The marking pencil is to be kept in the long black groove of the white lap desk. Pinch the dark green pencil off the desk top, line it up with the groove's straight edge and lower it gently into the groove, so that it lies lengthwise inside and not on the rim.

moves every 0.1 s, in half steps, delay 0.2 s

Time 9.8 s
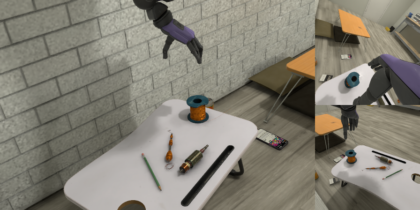C533 R507621506493599509599508485093t515490622i521603619m504605623r487605619l472601598e538540469

hold
Rm500499500
Ri498500500m500485501r500493502l500498501
Ri496500500m500461494r500464501l501481507
Ri495500500m501443477r501442485l504457503
Rm502450466r503441464l509441481
Rm502472471r504464462l509453467
Rm501490485r503485473
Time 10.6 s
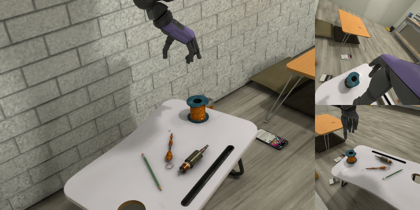C533 R507621506493599509599508485070t515490622i516603619m505546603r489546606l475556601e538540469

Rm501498494r501498490l503494489
Rr500499495l501499498
R500504500l501499498e500504500
R500516500r500499497l501500496e500516500
R500534500l501500497e498532502
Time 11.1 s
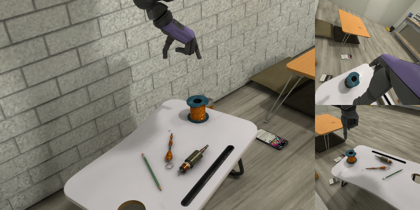C533 R507622506493599509599508485065t515490622i516603619m507537587r491532580l481532574e538540469

R500548500e496540506
R500558502e500546504
R498558502e502548502
R500558502e504548498
R498556502e502548498
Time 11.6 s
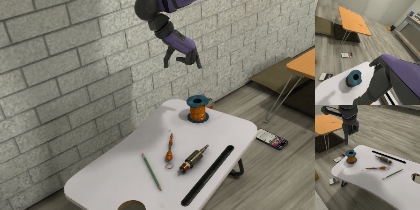C533 R507633506492599509598509485065t515490622i516603619m507537587r491532578l481532571e537550470

R496554504e500548500
R496550504e498546500
R496540504e500548496
R498524502e502532494
Re502512496
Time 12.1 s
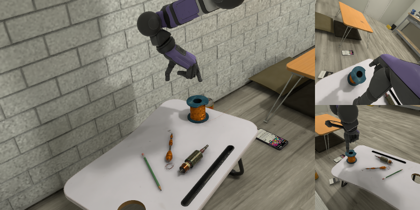C533 R507645506493599509599509485065t515490622i516603619m507537587r491532578l481532571e537563469

hold
hold
hold
E475500
hold
hold
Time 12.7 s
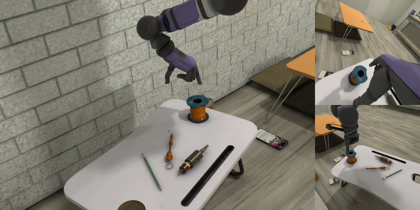C533 R507646506493599509599508485065t515490622i516603619m507537587r491532578l481532571e538564469

hold
hold
hold
B502500500
B512500500
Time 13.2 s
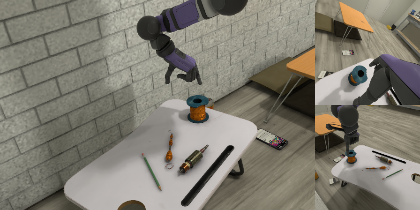C533 R507646506493599509599508485065t515490622i516603619m507537587r491532578l481532571e538564469

B528500500
B543500500
B551500500
B549500500
B538500500
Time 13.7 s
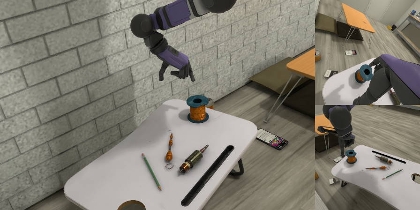C533 R497646518493599509599509485065t515490622i516603619m507537587r491532578l481532571e528564481

B520500500
hold
hold
R504502496
hold
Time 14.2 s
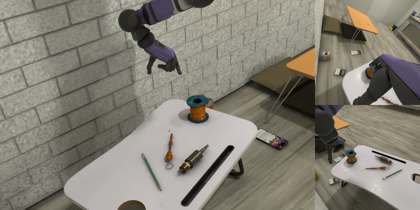C533 R492646525493599509599508485065t515490622i516603619m507537587r491532578l481532571e522564489

hold
hold
hold
hold
hold
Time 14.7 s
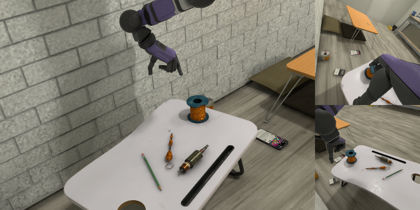C533 R492646525493599509599508485065t515490622i516603619m507537587r491532578l481532571e522564489

hold
R497506492502508504500t500506500i499495502
R495512484504516506500t500512500i499489503
R494514478507522508500t500512500i500489503e514518477
R492516476509524507500t500509498i500490499e518520471
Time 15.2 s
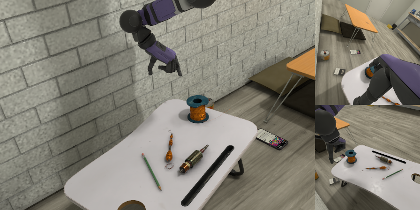C533 R491647524491599511597511480056t515496622i515598620m507537587r491532578l481532571e522564488

R490518473509528509500t500510490i500488488e520520471
R488522469509532511500t500511486i501488483e514514477
R488520469509534513500t501511487i502490486e498498500
R490518469507534512500t502512491i502490494e494494506
R490516469507536510500t501511495i501490499e500500498
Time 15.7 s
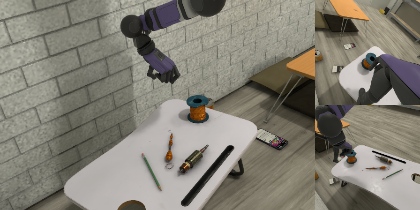C533 R488652517487597522588521457029t516514609i516578607m507537587r491532578l481532571e525568483

R491520463505536510500t501511497i501489499
R493522458505538510500t500505499i500495500
R491518463503538510500i500496500
R491516465503538508500t500501500i500498500
R489516463503538508500t500502500
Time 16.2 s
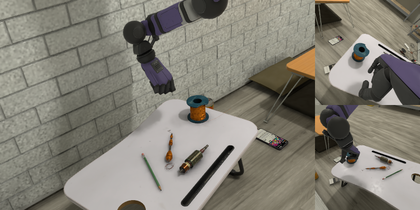C533 R486656508488594531567530433010t517527604i518566605m507537587r491532578l481532571e527570480

R491518459501538508500
R493516458498538506500t500501499i500497498m500499498r500499498l501500499
R493514460498538506500t500501500i500500499m499500500r500499500l501500500
R491514461498538506500t500501500
R491514457496538506500i500501501m500500501r500500501
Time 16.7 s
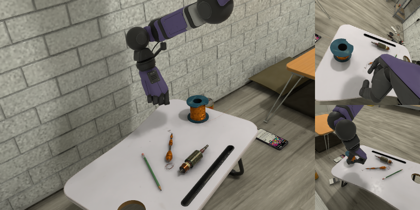C533 R484660499494594534539534414006t517529604i518564604m506536586r491531577l482532570e530572476

R493514456496538504500
R491510461494538504500
R491510459494538502500
R491510457492538503500
R491510457492538503500
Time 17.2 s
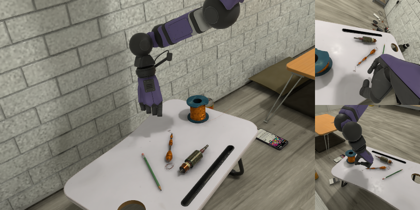C533 R482663488502595532507532405005t517530604i518565605m506536587r491531578l482532570e534574471

R491508457490538503500
R491508457490538501500
R491508457490536501500
R491508457488536501500
R491506457486536501500
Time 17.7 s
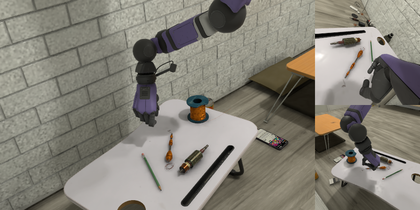C533 R480665476511597522474524406005t517530604i518565605m506536587r491531578l482532570e537576467

R489504457486536499500
R489504457486536499500
R489504457486536497500
R491504459484536497500
R489504459484536497500
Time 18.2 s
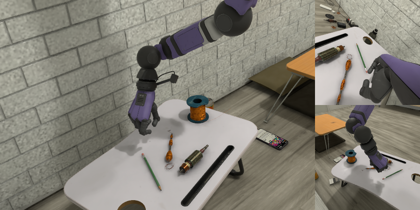C533 R477667464517598506446514417005t517530604i518565605m506536587r491531578l482532570e540577464

R489504461482536497500
R489504461482534497500
R489506461482534497500
R489506463482534497500
R489508465480534497500
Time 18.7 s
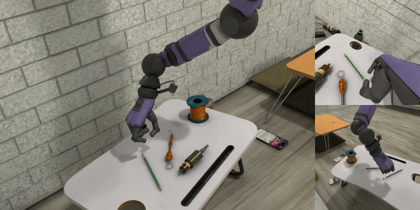C533 R474668453519597485423505437005t517530604i518565605m506536587r491531578l482532570e543578461

R490512467480532495500
R492520470482530495500
R492528474484528497500
R499534480490520497500
R503536490496512498500
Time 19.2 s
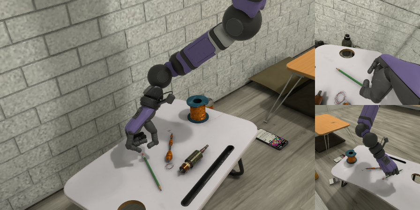C533 R472672444515592465408500460005t517530604i518565605m506536587r491531578l482532570e544578459

R504526496
R502512500500502500500
hold
hold
hold
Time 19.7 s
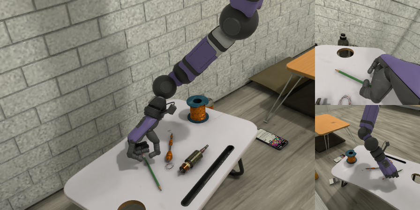C533 R473677443514591462406500465005t517530604i518565605m506536587r491531578l482532570e542578460

R506516496
R510534493
R508542493
R502540498
R500524500
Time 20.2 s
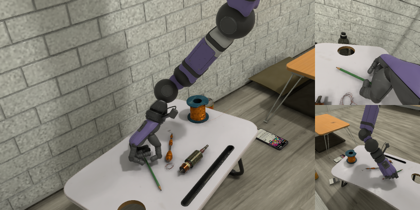C533 R474682442514591462406500465005t517530604i518565605m506536587r491531578l482532570e538577463

hold
hold
R504502498t500504500i500496499
hold
Rt500504500i500496499
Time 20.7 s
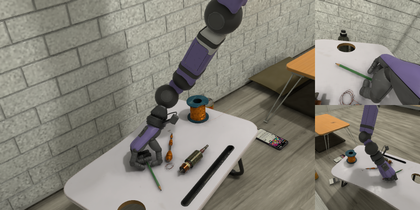C533 R474685442514591462406500465004t517531604i518563604m506536587r491531578l482532570e534575465

Rt500503501i501496500
Rt500502501i501496500
Rt500502500i501496499
Rt499503501i500495499
Rt499503501i500496499
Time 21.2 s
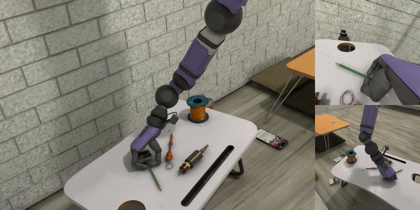C533 R474685442514591462406500465000t518536603i520557604m506536587r491531578l482532570e534575465

Rt499503500
Rt500500499m500500499r500500499
Rt500501498i501497498m500499496r500499496l501499497
R500494500m500498496
R500484500t500503499m500498496r500499496l502499496
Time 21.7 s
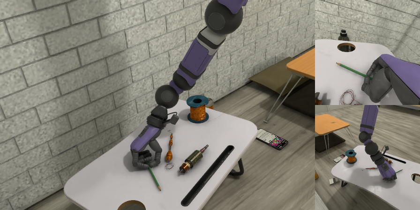C533 R474685442514591462406500465000t518538603i520554603m507536585r492531577l482532570e534575465

R504470500m500498496r500499496l502500497
R504460500500504500500m500499496r500499496l501500497
R510458501500512500500
R520460501500522500500r500500497
R536464501500530500500
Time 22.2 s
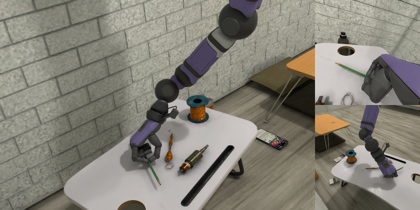C533 R474678442513591462405500468000t518538604i520553603m507533579r492529572l483531564e546578458

R548470503500534500500
R554478504500534500500
R550486504500532500500
R540492503500526500500
R530498504500518502500m500500499r500500498l501500500
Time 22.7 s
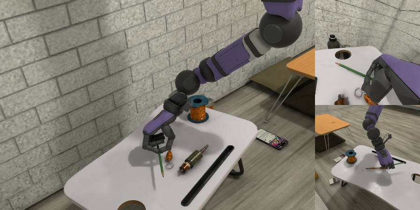C533 R485671443502591460400500496000t518538604i520553603m507533579r492530571l483531564e568578442

R516500503500510502500i500498499
hold
hold
B499500499
B496500493
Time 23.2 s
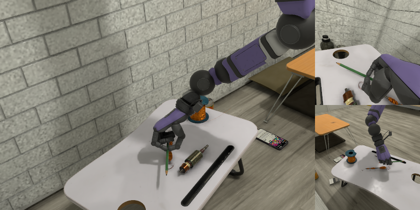C533 R489670443498591460400500505000t518538604i520553603m507534578r492530571l483531563e572577437

B489500481
B481500466
B473499453
B466498442
B460497432
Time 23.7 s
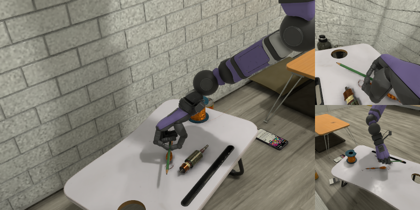C533 R493670444494591460401500513000t518538604i520553603m507534578r492530571l483531563e575577430

B456495425
B455492422
B455489421
B457487423
B460486428
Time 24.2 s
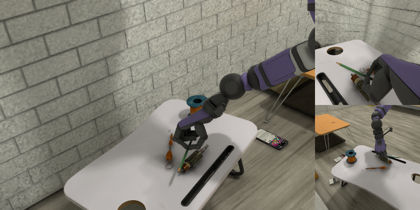C533 R509670444484591463408500538000t518538604i520553603m507534578r492530571l483531563e584577410

B466485436
B472486445
B479489457
B486492471
B493495486
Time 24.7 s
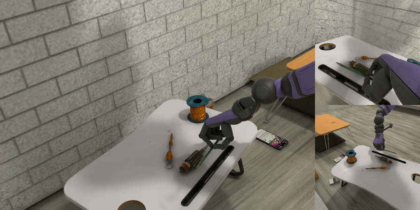C533 R526670443476591467418500557000t518538604i520553603m507533578r492530571l483531563e591577394

hold
hold
hold
hold
hold
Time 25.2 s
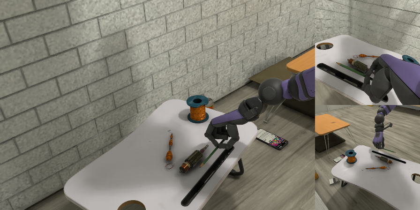C533 R527670444476591468420499559000t518538604i520553603m507533578r492530571l483531563e592577392

R502510499505500496500
R502520499511500491500
R503532498517500487500
R503538498519500485500
R502542499514500489500
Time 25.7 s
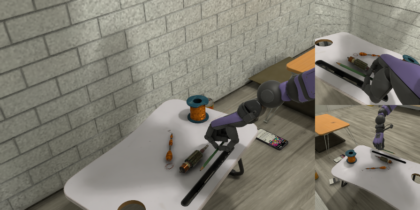C533 R528674444481595474420500559000t518538604i520553603m507533578r492530571l483531563e595577392

R501542502508500494500
R500538503
R498528501
R500514500
hold
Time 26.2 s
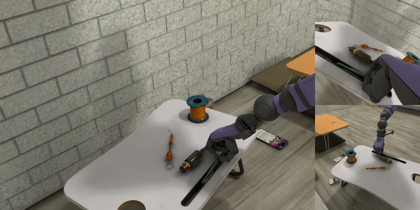C533 R528684444486597480419500559000t518538604i520553603m507533578r492530571l483531563e597577397

hold
R500500500
Ri500499500r500500499
Rt500501500r500500499
Rt500499500i500501500r499500500l499500500
Rt500497500i500502500r499500500l499500500
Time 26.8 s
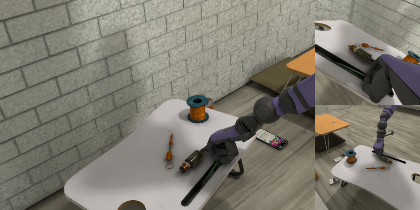C533 R528684444486597480419500559000t518539604i520554603m507533578r492530571l483531563e597578397

Rt500496500i500503501r501500500l501500500
Rt500494501i499508501m500501503r500500502l501501502
Rt500498500r500501503
Rm500502507r499501503l500500502
R500498500m500501505r499501503l500501502
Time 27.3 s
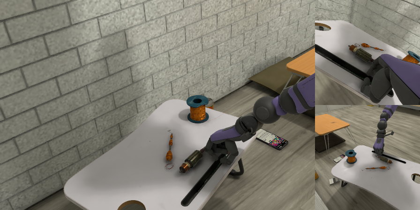C533 R528684444486597480419500559000t518533604i519560604m507534579r492530572l482531564e597578397

R500490500m500501504r500501503l500501502
R500478500m500501502r500501503l500501502
R502464499l500501505
R502454499m500501501
R499452498r500500501l500500502
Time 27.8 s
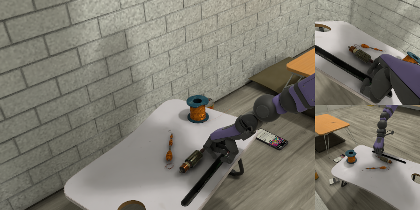C533 R528681444486597480419500559001t518534604i519562604m507536586r492531577l482532567e598577394

R499454498t500495501i499504501l500500501
R498464501t499488501i498512501
R500476500t499488502i498512501
R500488500t499492501
hold
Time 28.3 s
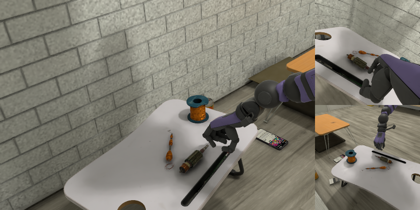C533 R528671444486597480419500559013t517525605i517570605m507537586r491532578l482532570e601575388

hold
R500500500
hold
hold
hold
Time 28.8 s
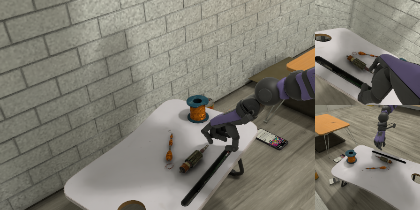C533 R528670444486597480419500559021t517520606i517575605m507537586r491532578l482532570e601575388

hold
hold
hold
hold
